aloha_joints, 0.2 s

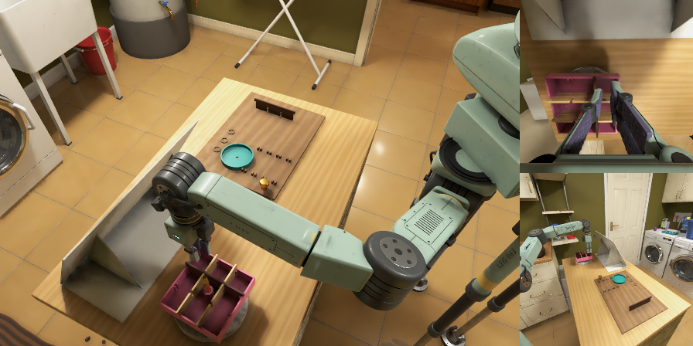R joints -35 109 86 78 73 98 2, 800 -59 128, 0 0 -100, -72 -69 0, 13. Torso joints 599. Base. Camera 792 363 861, -19 -62 -76, -96 29 0
[-0.615, 1.894, 1.495, 1.365, 1.266, 1.704, 0.028, 0.11, 0.599, 0.000, 0.000, 0.000]

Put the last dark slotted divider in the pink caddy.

[-0.609, 1.911, 1.475, 1.480, 1.237, 1.689, -0.097, 0.15, 0.599, 0.000, 0.000, 0.000]
